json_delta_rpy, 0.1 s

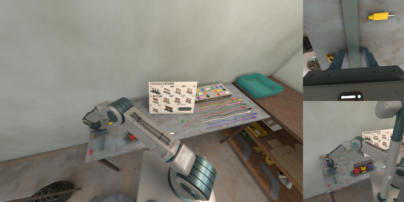R 310 594 15, 0 0 -100, 33 -94 0, 50. Base. Head 6 49. Camera 1 158 811, 66 7 -75, 10 -99 0

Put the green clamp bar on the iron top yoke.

{"arm": {"position": {"x": 0.1, "y": 0.1, "z": -0.5}, "grip": 0.14}}
